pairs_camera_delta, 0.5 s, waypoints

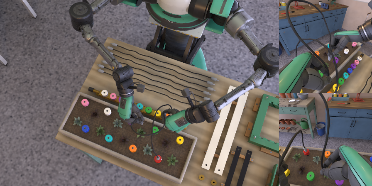R 5 113 1260, 58 49 65, -53 83 -14, 0, tips 13 40 126, 16 54 126, 7 44 68, -10 41 60, -21 40 55. L 102 83 1237, -28 -20 94, 74 -67 8, 0, tips 16 -37 125, 16 -53 126, 7 -44 65, -10 -42 58, -21 -41 53. Base. Camera 1413, -7 -36 -93

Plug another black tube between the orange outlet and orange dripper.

R: position x=+6 y=+13 z=+26 rotation rx=-6.2 ry=-1.7 rz=+1.1 grip=+1 thumb thumb_x=+3 thumb_y=+13 thumb_z=-4 index index_x=+2 index_y=-13 index_z=-4 middle middle_x=+0 middle_y=+1 middle_z=-2 ring ring_x=+0 ring_y=+1 ring_z=-1 little little_x=+0 little_y=+1 little_z=-1 | L: position x=-1 y=+12 z=+32 rotation rx=-5.7 ry=-2.7 rz=+1.1 thumb thumb_x=+0 thumb_y=-11 thumb_z=-3 index index_x=+2 index_y=+9 index_z=-3 middle middle_x=+0 middle_y=+0 middle_z=+0 ring ring_x=+0 ring_y=+0 ring_z=+0 little little_x=-1 little_y=+0 little_z=+1 | base forward=+0 left=+0 turn_left=+0.0
